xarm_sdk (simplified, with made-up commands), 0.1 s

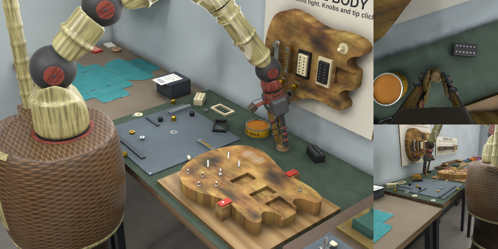R 749 -130 864, 26 -4 -97, -13 -99 0, 29. Base. Camera -166 -1270 1695, 38 79 -47, 90 -44 -2
arm.set_servo_cartesian([749.0, -130.1, 864.3, 179.7, -15.2, -7.4])
arm.set_gripper_position(189)
base.move(0.0, 0.0, 0.0)

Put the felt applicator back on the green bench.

arm.set_servo_cartesian([749.3, -130.2, 864.4, 179.7, -15.1, -7.4])
arm.set_gripper_position(271)
